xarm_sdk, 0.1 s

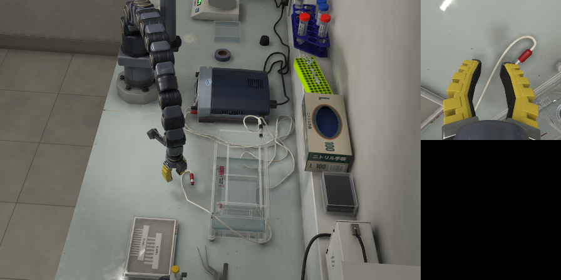R 449 168 870, -17 -3 -98, -65 75 10, 25. Camera 1556 280 2105, -71 -1 -70, -5 100 4
arm.set_servo_cartesian([449.0, 168.0, 870.0, 174.5, -8.5, -138.2])
arm.set_gripper_position(239)

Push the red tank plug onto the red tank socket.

arm.set_servo_cartesian([434.5, 187.0, 865.0, 175.3, -11.9, -150.9])
arm.set_gripper_position(222)
